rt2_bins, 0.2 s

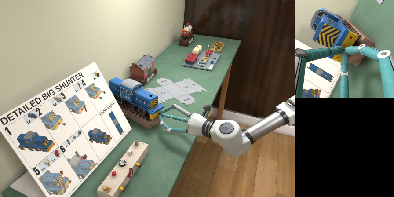R 584 -305 73, 95 -26 -19, -19 3 -98, 2, tips 0 -10 199, 6 4 199, -5 3 199. Base. Camera 241 507 676, 39 -77 -51, -89 -45 1

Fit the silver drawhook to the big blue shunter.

0 130 127 128 128 128 128 251 128 125 129 129 128 129 128 128 128 128 128 128
